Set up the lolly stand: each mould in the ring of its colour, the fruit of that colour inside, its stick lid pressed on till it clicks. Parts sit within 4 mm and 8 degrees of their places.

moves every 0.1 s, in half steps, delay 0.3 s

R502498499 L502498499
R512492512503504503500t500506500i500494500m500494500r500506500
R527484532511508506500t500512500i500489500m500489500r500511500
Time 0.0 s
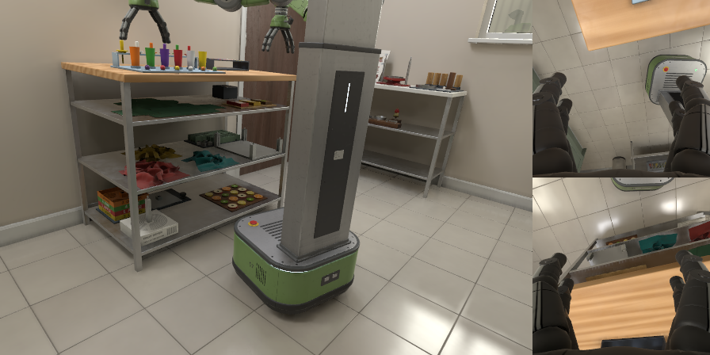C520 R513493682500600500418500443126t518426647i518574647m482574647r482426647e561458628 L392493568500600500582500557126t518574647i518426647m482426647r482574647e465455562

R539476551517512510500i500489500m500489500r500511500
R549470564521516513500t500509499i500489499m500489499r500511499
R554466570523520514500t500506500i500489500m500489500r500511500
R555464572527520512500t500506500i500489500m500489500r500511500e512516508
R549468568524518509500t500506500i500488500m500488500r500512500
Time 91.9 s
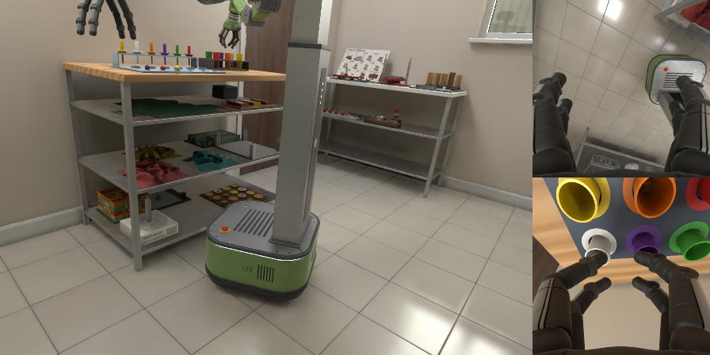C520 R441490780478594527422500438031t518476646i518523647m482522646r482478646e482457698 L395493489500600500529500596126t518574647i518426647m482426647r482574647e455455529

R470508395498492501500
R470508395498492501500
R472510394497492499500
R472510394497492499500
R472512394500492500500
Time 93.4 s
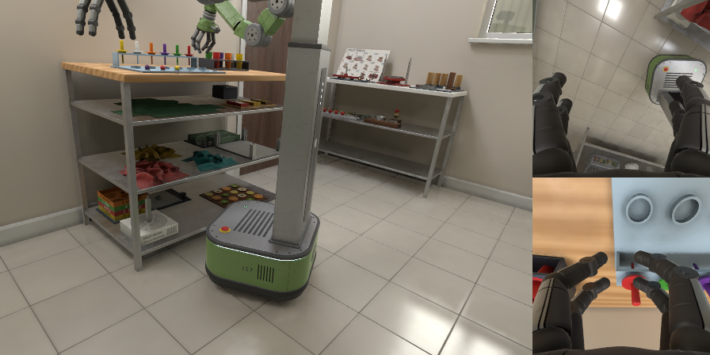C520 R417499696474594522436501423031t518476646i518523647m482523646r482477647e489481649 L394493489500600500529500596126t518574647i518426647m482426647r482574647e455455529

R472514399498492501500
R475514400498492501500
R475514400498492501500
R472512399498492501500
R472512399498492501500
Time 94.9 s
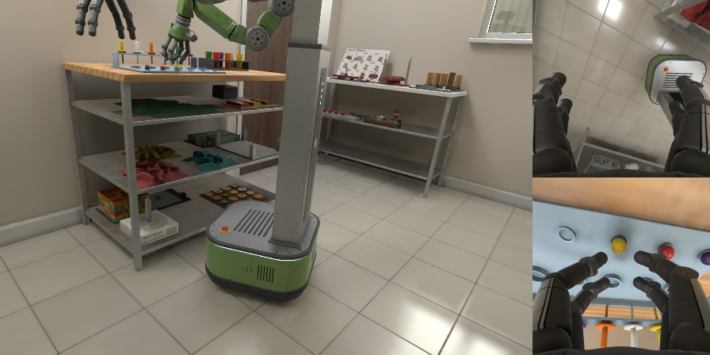C520 R400511634470594518449500414031t518476646i518523647m482523646r482477647e488485635 L394493489500600500529500596126t518574647i518426647m482426647r482574647e455455529

R502500504
hold
R503500503
hold
Re503484501
hold
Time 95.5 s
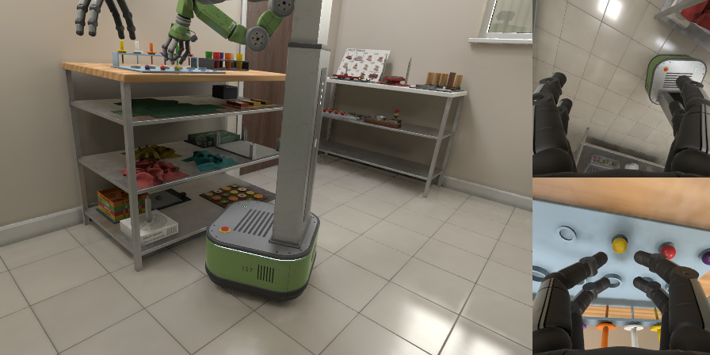C520 R400511634470594518449500414031t518476646i518523647m482523646r482477647e488485635 L394493489500600500529500596126t518574647i518426647m482426647r482574647e455455529

R503504501t500505500i500494499m500495500r500505500
R503516503
R502522504i500494500
R501520502t500505500i500495500m500495500r500505500
R503514501i500496500m500495500r500505500
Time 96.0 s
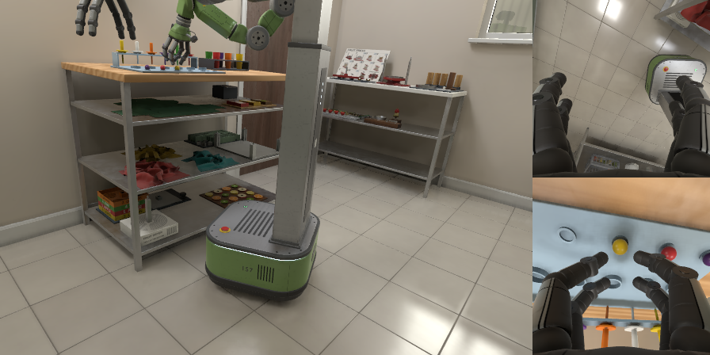C520 R400512634470594518449500414027t518479646i518521647m482521646r482479647e488484635 L394493489500600500529500596126t518574647i518426647m482426647r482574647e455455529

R503506501t500504500i500495500r500505500
Rt500499500i500499500m500495500r500505500
Rt500499500m500495500r500505500
Rm500495500r500504500
Rt500505499i500494498m500497498r500504498
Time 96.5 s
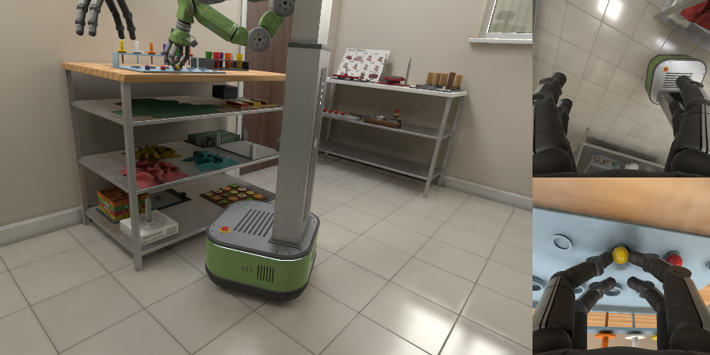C520 R400516634470594518449500414016t518484647i518516647m482514646r482486647e490485635 L394493489500600500529500596126t518574647i518426647m482426647r482574647e455455529

Rt500507498i500490497m500494497r500506497
Rt500507498
Ri500490497
R503490503t500506498
R504472505
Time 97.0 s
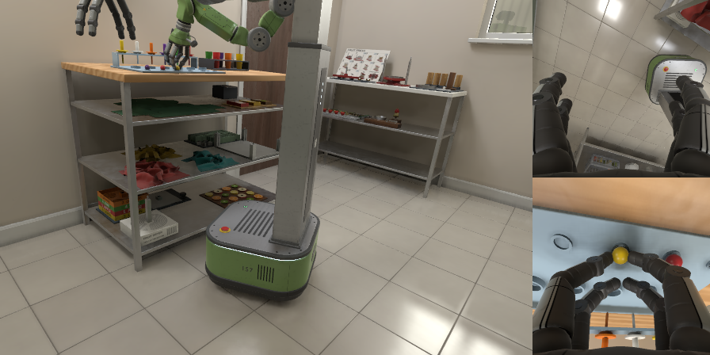C520 R400516634470594517449500414014t518485647i518514647m482507644r482493644e490485635 L394493489500600500529500596126t518574647i518426647m482426647r482574647e455455529

R509462520
R519462544
R529470568
R536478589
R540484598
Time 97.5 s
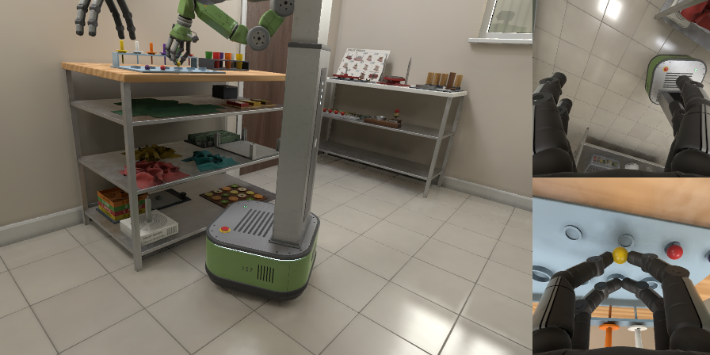C520 R401510637470594517449500414014t518484647i518514647m482507644r482493644e489484636 L394493488500600500529500596126t518574647i518426647m482426647r482574647e455455529

R541484600
R541484600
R541484600
R541486600
R540484598
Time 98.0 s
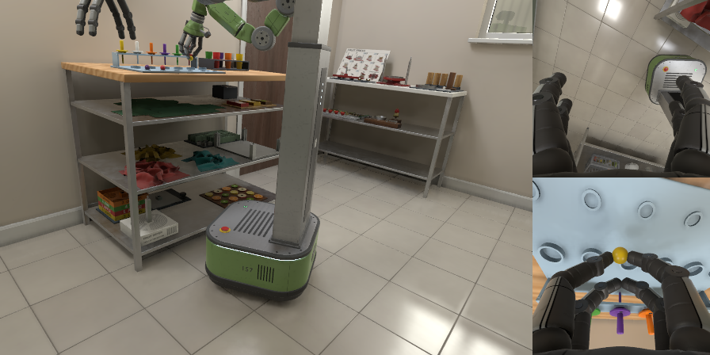C520 R411505661470594517449499414014t518484647i518514647m482507644r482493644e496484640 L395493489500600500529500596126t518574647i518426647m482426647r482574647e455455529

R543486599
R541484600
R541484600
R540484598
R540484598
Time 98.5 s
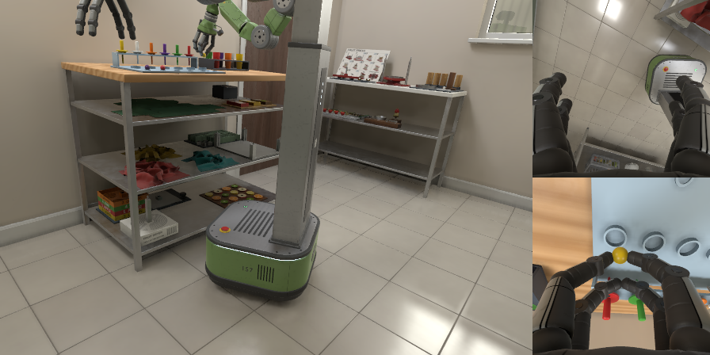C520 R421501688470594517449499414014t518484647i518514647m482507644r482493644e497482643 L394493489500600500529500596126t518574647i518426647m482426647r482574647e455455529

R541484600
R542484597
R542484597
R540484598
R541484600
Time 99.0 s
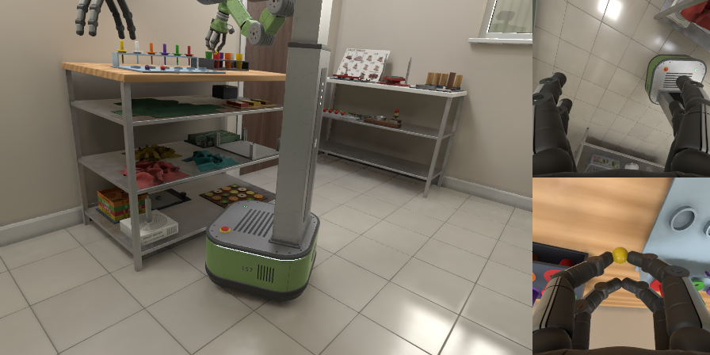C520 R433497718470594517449499414014t518484647i518514647m482507644r482493644e492478656 L394493489500600500529500596126t518574647i518426647m482426647r482574647e455455529

R542484597
R542482597
R540482598
R540482598
R541484596
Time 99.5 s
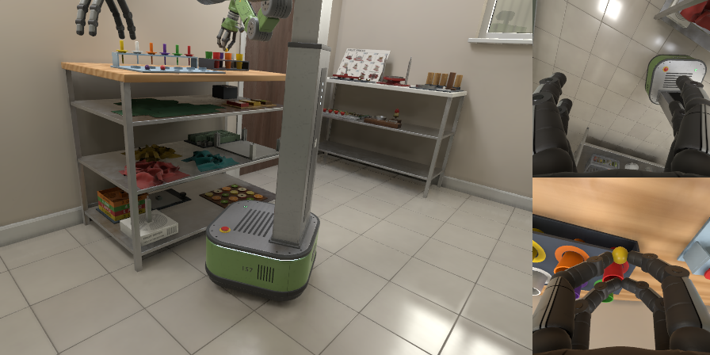C520 R442493742470594517449499414014t518484647i518514647m482507644r482493644e490473669 L395493489500600500529500596126t518574647i518426647m482426647r482574647e455455529

R541484596
R538492588
R531506578
R523520558
R513528531
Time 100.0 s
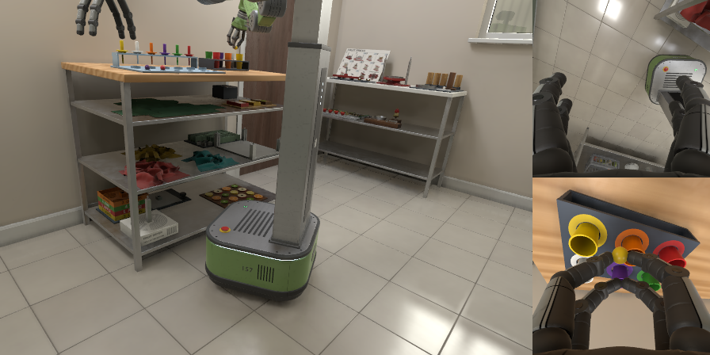C520 R452489768470594516449499414014t518484647i518514647m482507644r482493644e491463689 L395493489500600500529500596126t518574647i518426647m482426647r482574647e455455529

R506526508
hold
R498500496
R499498498
hold
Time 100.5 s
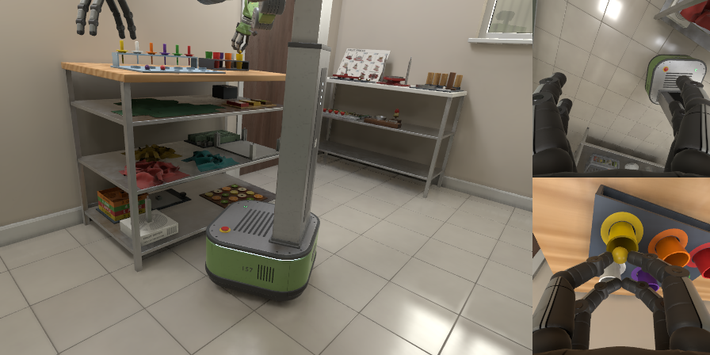C520 R457495779470594517449499414014t518484647i518514647m482507644r482493644e493459697 L395493489500600500529500596126t518574647i518426647m482426647r482574647e455455529

R501498497t500503499i500495499m500499500r500501500
R500498496t500501500i500499500m500499500r500501500
R499498494t500499500i500501500m500501500r500499500
Rt500498500i500501500m500502500r500498500
Rt500497500i500502500m500503500r500497500
R502496499t500497500i500503500m500504500r500496500
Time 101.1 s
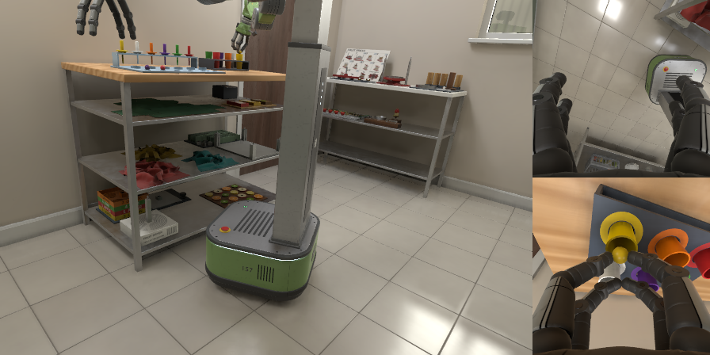C520 R456495779470594517449500414015t518484647i518515647m482507645r482493645e492460697 L395493489500600500529500596126t518574647i518426647m482426647r482574647e455455529

R499488492t500493500i500508499m500512501r500488501
R493474479t500495499m500512501r500488501
R483470455t500497500m500511502r500489502
R470480426r500494501
R462494407
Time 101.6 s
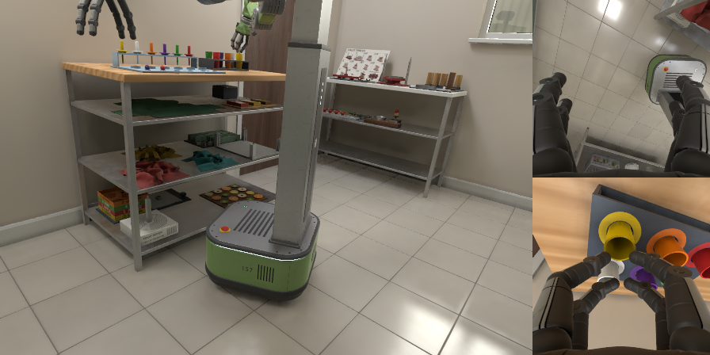C520 R456494778470594517449500414023t518480647i518518647m482512645r482488645e492460696 L395493489500600500529500596126t518574647i518426647m482426647r482574647e455455529

R457504399
R456510397m500501500r500499500
R456512397
R458512396
R458514396
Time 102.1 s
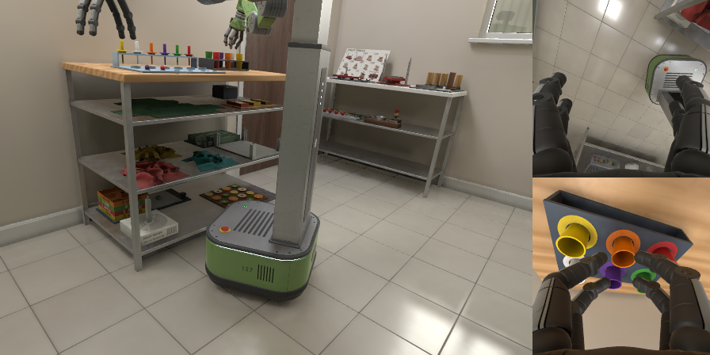C520 R448491759470594518449500414031t518476647i518524646m482523647r482477646e490467683 L395493489500600500529500596126t518574647i518426647m482426647r482574647e455455529

R456514397
R457512399
R457512399
R457512399
R459512398
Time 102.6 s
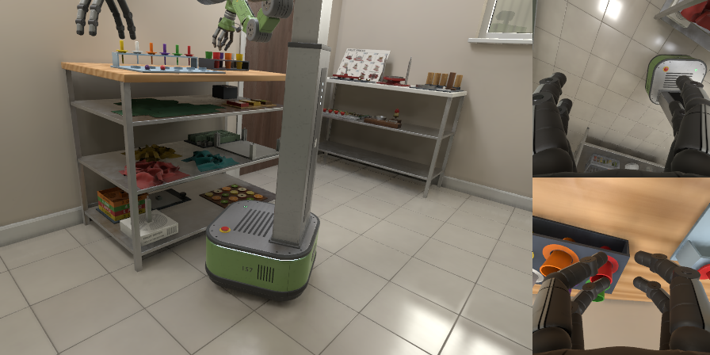C520 R436494732470594518449500414031t518476647i518524646m482523647r482477646e490475665 L395493489500600500529500596126t518574647i518426647m482426647r482574647e455455529

R459512398
R457512401
R457512401
R457512401
R457512401
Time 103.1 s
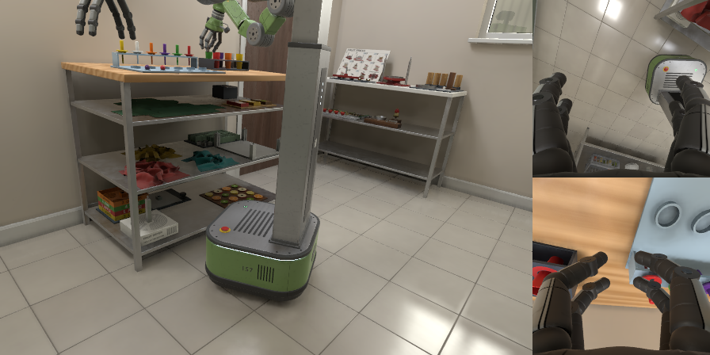C520 R423497702471594518449500414031t518476647i518524646m482523647r482477646e492481649 L395493489500600500529500596126t518574647i518426647m482426647r482574647e455455529

R459512400
R459512400
R457512401
R457512401
R457510401
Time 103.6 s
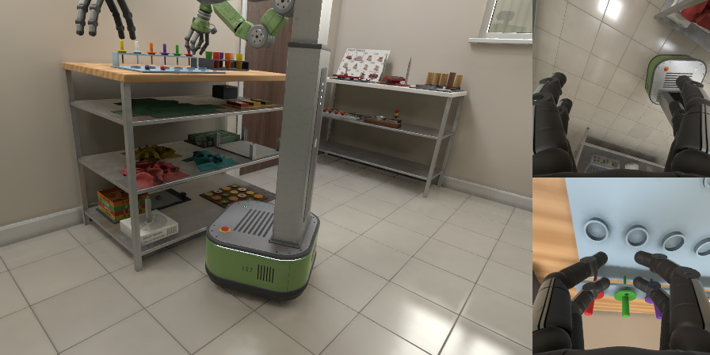C520 R413501677471594518448501414031t518476647i518524646m482523647r482477646e492482643 L394493489500600500529500596126t518574647i518426647m482426647r482574647e455455529

R457510401
R457510401
R458510403
R458512403
R460512406
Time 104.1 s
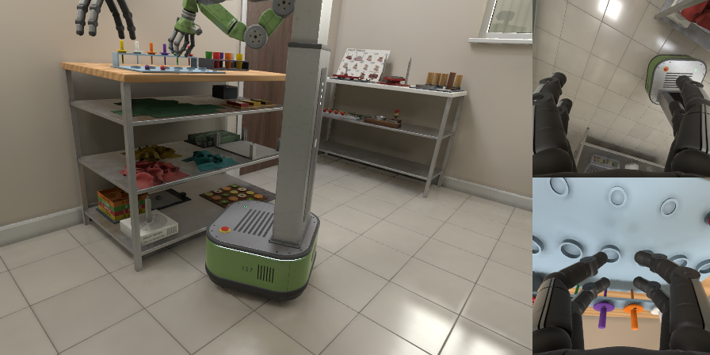C520 R401504650471594518448501414031t518476647i518524646m482523647r482477646e486483638 L394493489500600500529500596126t518574647i518426647m482426647r482574647e455455529

R468516425
R481524450
R492522475
R499510492
Re501488502
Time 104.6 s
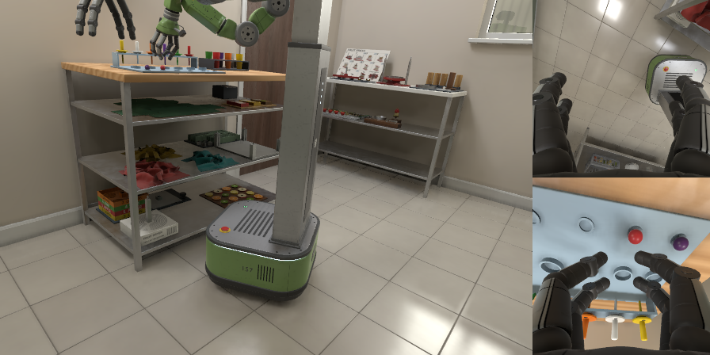C520 R390508625471594518448501414031t518476647i518524646m482523647r482477646e476481631 L394493488500600500529500596126t518574647i518426647m482426647r482574647e455455529

hold
hold
hold
R502512504t500506500i500495500m500495500r500505500
R502522504
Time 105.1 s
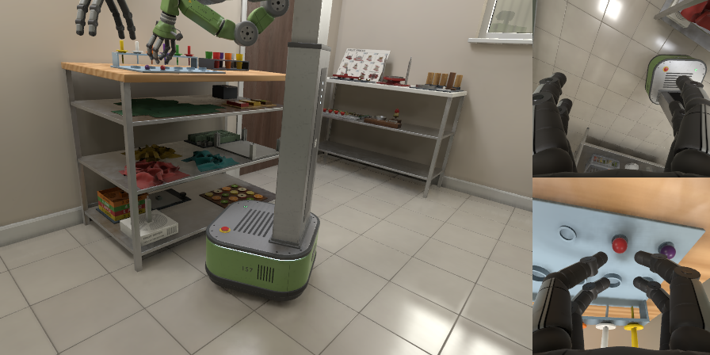C520 R388511621471594518449500414031t518476647i518524646m482523647r482477646e476481630 L395493489500600500529500596126t518574647i518426647m482426647r482574647e455455529

R502524504t500506500m500495500
R503520503t500506500i500495500m500495500r500505500
Rt500506500i500495500m500495500r500505500
R503502501t500506500m500495500
Rt500500499i500501500m500495500r500505500
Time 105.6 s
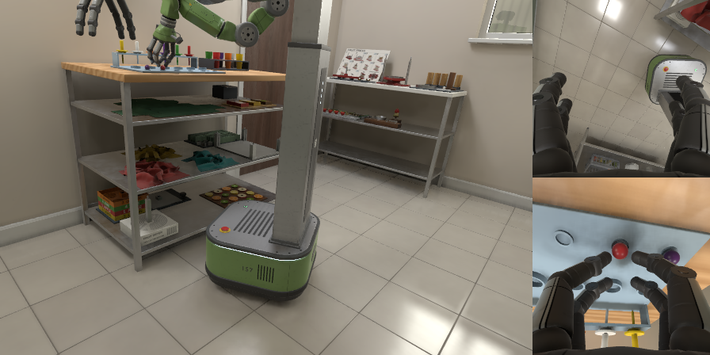C520 R388515621471594518449500414021t518482647i518520646m482519647r482481646e477482630 L394493489500600500529500596126t518574647i518426647m482426647r482574647e455455529

Rt500500499m500495500r500505500
Rm500496500r500505500
Rt500506498i500494498m500497498r500503498
Rt500509498i500489497m500494497r500506497
hold
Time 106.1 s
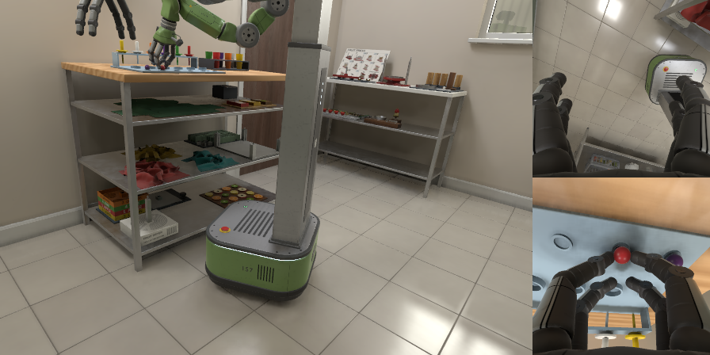C520 R388516622470594518449500414018t518485647i518519647m482512647r482487647e477482630 L395493489500600500529500596126t518574647i518426647m482426647r482574647e455455529

R503496501
R503480503t500507497r500501499
R505464511
R511460537
R521464565
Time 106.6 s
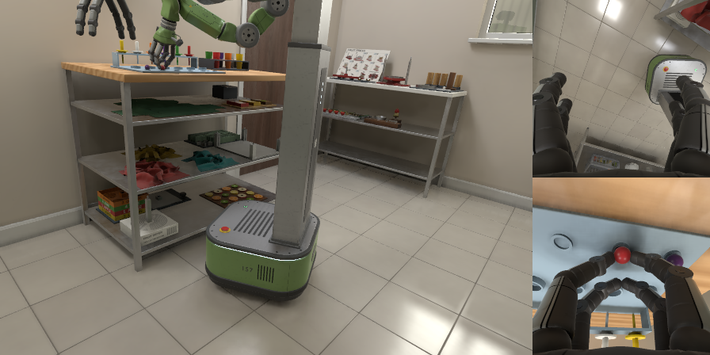C520 R388516622471594518449500414015t518487647i518518647m482507644r482493644e477482630 L394493489500600500529500596126t518574647i518426647m482426647r482574647e455455529

R527468589
R532472600
R531472604
R531472604
R531472604
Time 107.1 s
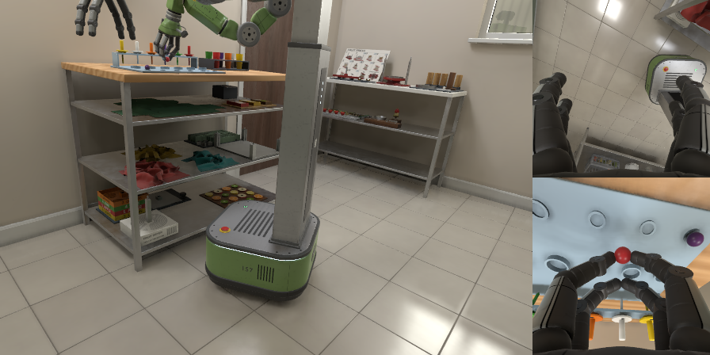C520 R393506637470594517449499414015t518487647i518518647m482507644r482492644e481481636 L394493489500600500529500596126t518574647i518426647m482426647r482574647e455455529

R531472604
R533472603
R533474603
R531474604
R531474604
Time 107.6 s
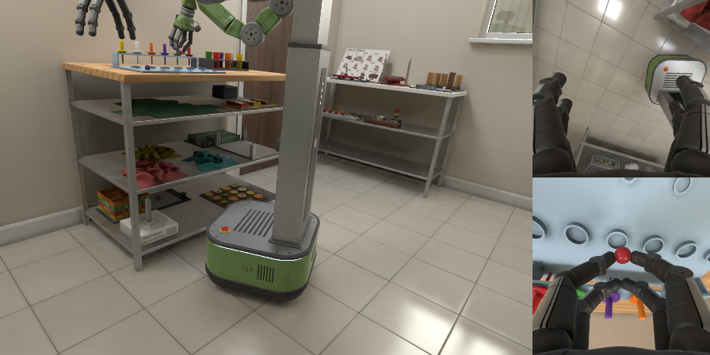C520 R400500662470594517449499414015t518487647i518518647m482507644r482492644e484480641 L394493489500600500529500596126t518574647i518426647m482426647r482574647e455455529

R531474604
R533478603
R533484603
R532490606
R533494608
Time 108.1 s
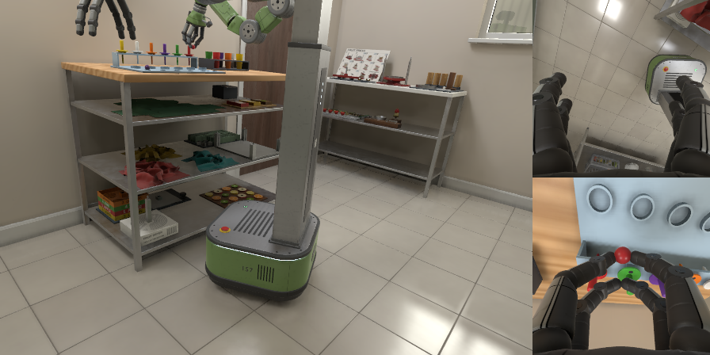C520 R408493690470594517449499414015t518487647i518518647m482507644r482492644e483477650 L394493489500600500529500596126t518574647i518426647m482426647r482574647e455455529

R534496605
R534494605
R532494606
R532494606
R533496603
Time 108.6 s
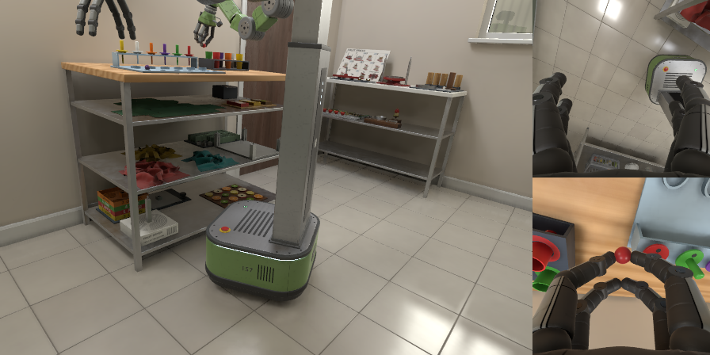C520 R417490721470594517449499414015t518487647i518518647m482507644r482492644e481472666 L394493489500600500529500596126t518574647i518426647m482426647r482574647e455455529

R531502593
R525512579
R517524549
R508530523
R502520506
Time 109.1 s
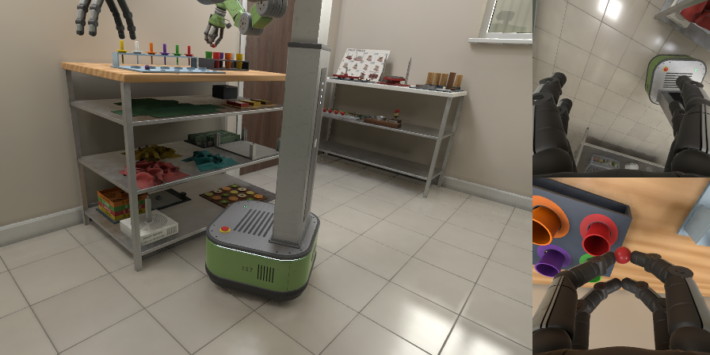C520 R424490746470594517449499414015t518487647i518518647m482507644r482492644e480467679 L395493489500600500529500596126t518574647i518426647m482426647r482574647e455455529

R501506497
Re500490496
R501498497
hold
Rt500505498i500492497
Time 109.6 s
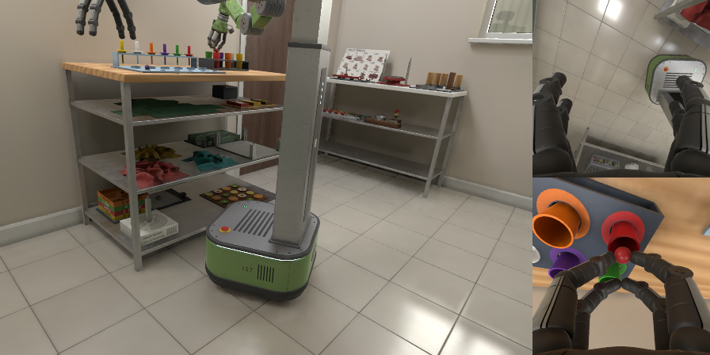C520 R426495754470594517449500414015t518487647i518518647m482507644r482492644e481467682 L395493489500600500529500596126t518574647i518426647m482426647r482574647e455455529

R501498497t500502499i500497499m500499500r500501500
R500498496t500499500i500501500m500501500r500499500
R500498496t500499500m500502500r500498500
Rt500498500i500502500m500503500r500498500
Rt500498500i500502500m500503500r500497500
R501494497t500494500i500505500m500508501r500493501
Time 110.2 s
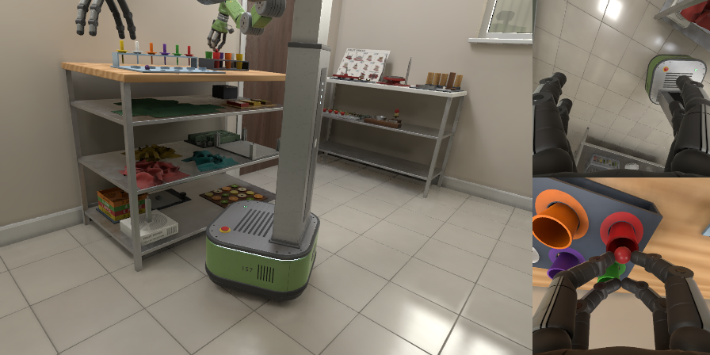C520 R426495753470594517449500414016t518486647i518518647m482507644r482492644e481467681 L395493489500600500529500596126t518574647i518426647m482426647r482574647e455455529

R497482488t500492500i500507500m500512502r500489502
R493470473i500504500m500512502r500489502
R483472446i500501499
R474482420i500498500m500505501r500495501
R470492404
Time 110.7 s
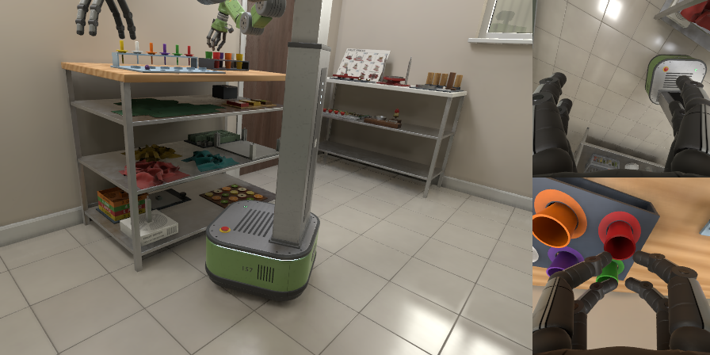C520 R425493751470594518449500414030t518479647i518524647m482516646r482484645e480466680 L395493489500600500529500596126t518574647i518426647m482426647r482574647e455455529

R467498399i500499500
R465502398m500501500
R465502398
R467502399
R467504399
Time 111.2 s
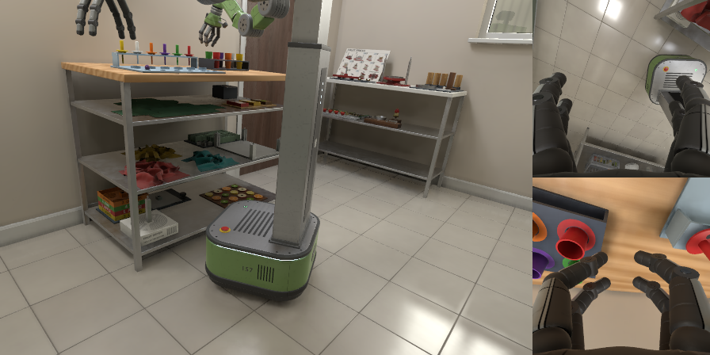C520 R419490731470594518449500414031t518477647i518523647m482523647r482477646e480470669 L395493489500600500529500596126t518574647i518426647m482426647r482574647e455455529

R466504399
R466504399
R467504399
R468508400
R468514400
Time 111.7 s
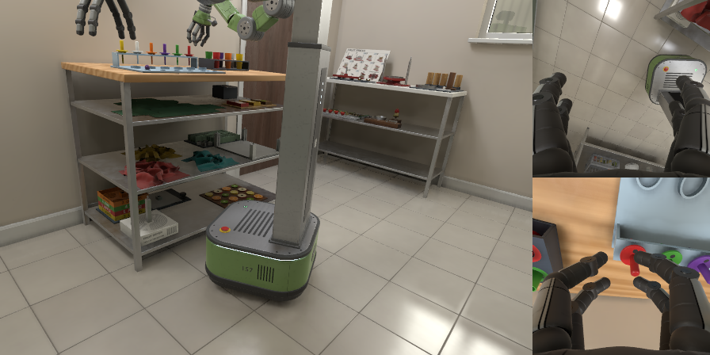C520 R408491701470594518449500414031t518477647i518523647m482523647r482477646e481475654 L395493489500600500529500596126t518574647i518426647m482426647r482574647e455455529

R467518403
R467520403
R467520403
R468520400
R468518400
